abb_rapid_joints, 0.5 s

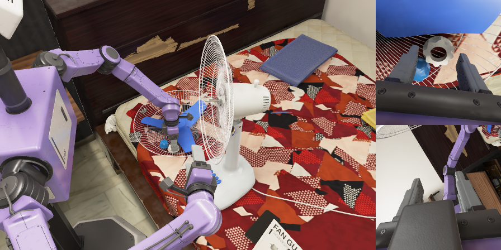R joints 108 70 67 102 13 -66 36, 499 -158 563, 3 98 -21, -32 -19 -93, 56. L joints 50 50 83 69 75 54 4, 448 340 47, -5 -16 -99, 4 -99 16, 64. Torso joints 756. Base. Camera 453 -767 1361, 4 68 -73, 99 -13 -6
T_ROB_R: MoveAbsJ [107.8,69.6,67.0,102.4,12.9,-66.1,35.7], vmax, fine, tool0;
T_ROB_R: g_MoveTo 56.0;
T_ROB_L: MoveAbsJ [50.4,50.2,83.4,68.7,75.4,53.7,4.0], vmax, fine, tool0;
T_ROB_L: g_MoveTo 63.6;
Set_torso [756.5];
Set_base [0.0,0.0,0.0];

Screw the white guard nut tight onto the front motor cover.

T_ROB_L: MoveAbsJ [48.6,47.2,83.6,64.4,76.7,52.0,2.8], vmax, fine, tool0;
